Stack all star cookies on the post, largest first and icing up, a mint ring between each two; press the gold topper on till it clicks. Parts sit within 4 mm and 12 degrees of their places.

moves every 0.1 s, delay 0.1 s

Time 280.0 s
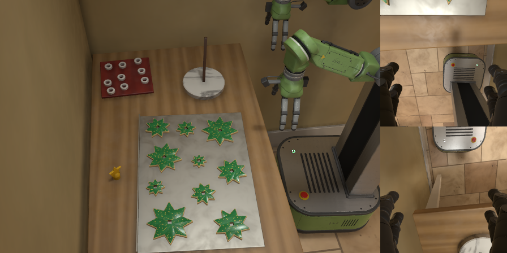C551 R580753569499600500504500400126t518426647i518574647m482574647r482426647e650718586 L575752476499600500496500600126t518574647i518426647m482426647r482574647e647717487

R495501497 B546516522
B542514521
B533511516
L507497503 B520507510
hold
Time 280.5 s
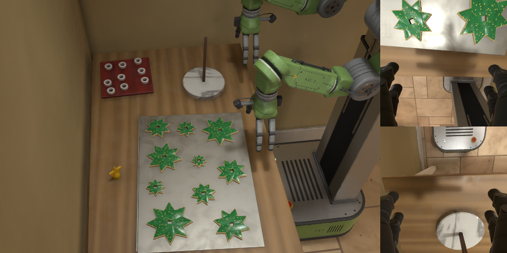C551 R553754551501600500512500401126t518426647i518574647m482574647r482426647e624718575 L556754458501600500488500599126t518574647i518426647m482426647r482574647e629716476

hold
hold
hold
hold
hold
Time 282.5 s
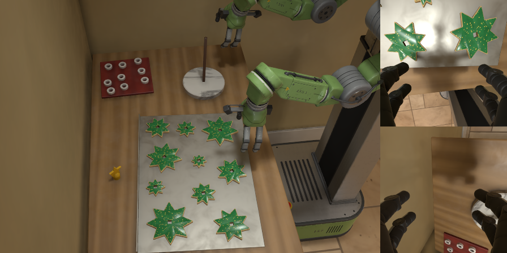C551 R533748570473588539517544412092t518443647i518552647m482552647r482448647e617723572 L546757457494599512497488599102t518559648i518441647m482441647r482559647e620722472

R454461519527490521500t500508500i500489500m500489500r500511500e491508494 L476502491506505508500t500499499i500503500m500503500r500497500e486500491
R456456512525490521500t500508500i500488500m500488500r500512500 L477501490505504508500t500502499i500491499m500491499r500509499
R459451505524489520500t500509500i500488500m500488500r500512500 L477500489504504508500t500500499i500495499m500495499r500505499
R461449499524488519500t500509500i500488500m500488500r500512500 L478499489504504508500
R462448492524488519500t500509500i500495500m500495500r500505500 L478497487504503508500
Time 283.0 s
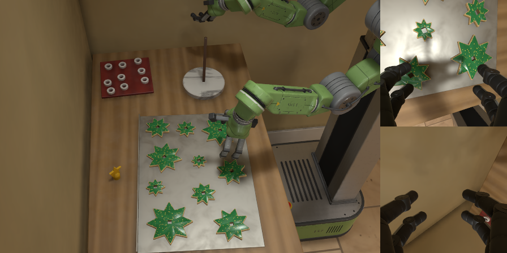C551 R505721578435542564506586449058t518458647i518532647m482532647r482468647e609727568 L530758451481595524509477597099t518558647i518443647m482443647r482557647e609723465

R465447486523487519500t500512500i500495500m500495500r500505500 L478496486503503508500
R469447480522486518500t500512500 L479496486502503508500
R472447475522486517500t500511498i500480495m500480495r500520495 L480495486502503508500
R475449469523485517500t500501500i500499500m500499500r500501500 L481494484502502508500
R477451464523484516500t500500501 L482492484501502508500
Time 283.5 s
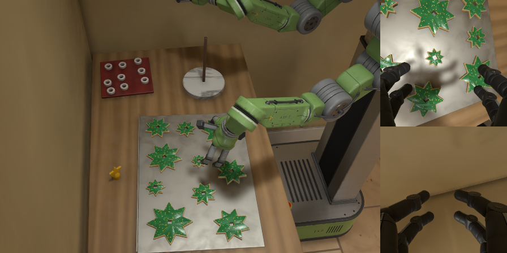C551 R488694568417497555486598484030t518474646i518519645m482519645r482481645e603729565 L519757444471591530518474595100t518558647i518443647m482443647r482557647e603723460

R479455459523483515500t500500501 L483492483501502508500
R480458456524482514500 L483492483501502508500
R481464452525481512500 L483491482500501508500
R483470448527480511500 L484490482499501508500
R484478448528480509500 L486490482499501508500
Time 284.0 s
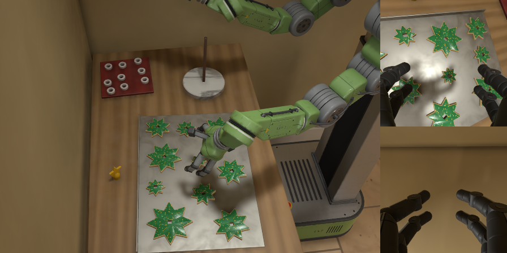C551 R476670543410459517462591519038t518473647i518527647m482527647r482473647e597729562 L508752434459585533525475594100t518558647i518443647m482443647r482557647e597721453

R484488450528480506500 L486489482499501508500
R484499456528480503500 L487489481499501507500
R485509463528481501500 L487488481499501507500
R484519473530483498500 L488488481499500507500
R483530485533486496500e486465509 L489487480498500507500
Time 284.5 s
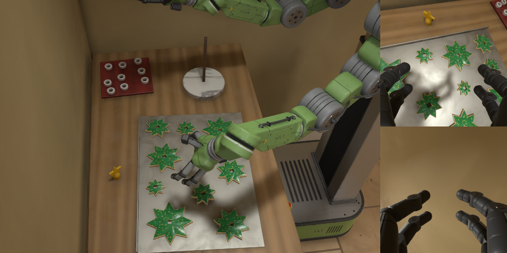C551 R465670515418461458444567548038t518473647i518527647m482527647r482473647e588715564 L499746422448579533530480593100t518558647i518443647m482443647r482557647e592718445

R482542498535490493500 L490487480498500507500e492499487
R479550512536494490500e483476510 L490487480498500507500e493500487
R480554525535498488500e489489506 L491487480498500507500e495495488
R483551535531501487500e485485510 L491486480497500507500e498496494
R486548542528502486500e486484510 L493486480497500507500e495493489
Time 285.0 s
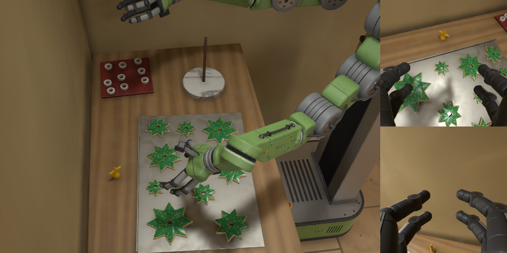C551 R455695520420505440447539575038t518473647i518527647m482527647r482473647e582707568 L493740411440573531532487594100t518558647i518443647m482443647r482557647e589716439

R490542547526504487500e491492505 L493485480497500507500e496489488
R493540550524505487500e488492509 L494486479497499506500e495491489
R496537553523506486500e488491508 L494485479497499506500e495492489
R498530551520507487500e489491507 L495486481497499506500e496492490
R501523545516506489500 L497488484498499505500
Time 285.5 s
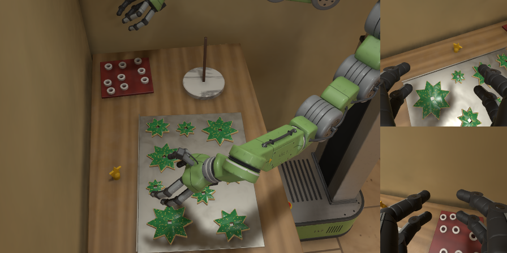C551 R450720547423549460460512591038t518473647i518527647m482527647r482473647e576702573 L488732399431567527533496594100t518558647i518443647m482443647r482557647e587711433

R503516535512505492500e493498505 L498491488498500504500e499495496
R503511525509504494500e495501503 L499492492498500503500
R502506516505502496500e496500502 L500495496
R501501507502501499500 L501497499
R501500502
